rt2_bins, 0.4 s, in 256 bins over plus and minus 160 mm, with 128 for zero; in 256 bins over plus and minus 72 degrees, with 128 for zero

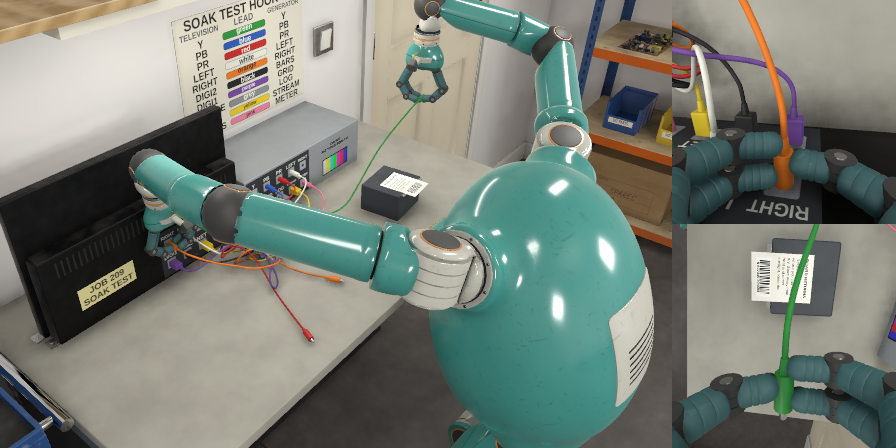R 450 -329 1125, 1 0 -100, 97 23 1, 5, tips 0 -12 128, 12 10 130, -12 11 131. L 658 286 932, 10 -18 -98, 5 98 -17, 4, tips 0 12 129, 12 -9 130, -12 -11 131. Base. Camera -318 931 1785, 52 -63 -57, -77 -64 1

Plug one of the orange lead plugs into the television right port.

0 128 128 128 128 128 128 255 128 128 128 128 128 128 128 128 128 128 128 128 128 128 128 223 128 142 134 128 116 133 128 116 133 128 128 128
